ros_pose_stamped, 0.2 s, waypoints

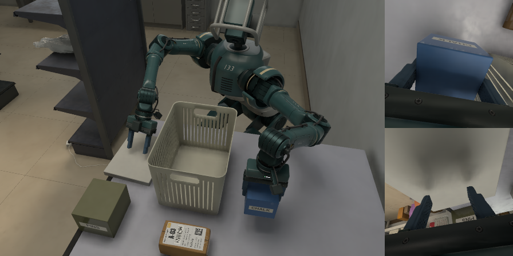R 607 125 779, 44 29 -85, -54 84 1, 64. L 398 589 870, 1 1 -100, 71 -70 -1, 89. Camera 827 904 1567, -39 -64 -66, -85 53 -1
right_pose: {position: {x: 0.6070, y: 0.1247, z: 0.7786}, orientation: {x: -0.268, y: 0.924, z: 0.080, w: 0.260}}
right_gripper: {position: 0.0635}
left_pose: {position: {x: 0.3983, y: 0.5893, z: 0.8695}, orientation: {x: -0.922, y: -0.387, z: -0.005, w: 0.005}}
left_gripper: {position: 0.0887}

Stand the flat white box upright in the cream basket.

right_pose: {position: {x: 0.6088, y: 0.1277, z: 0.7655}, orientation: {x: -0.268, y: 0.923, z: 0.079, w: 0.263}}
left_pose: {position: {x: 0.3980, y: 0.5892, z: 0.8698}, orientation: {x: -0.922, y: -0.387, z: -0.005, w: 0.005}}
left_gripper: {position: 0.0830}
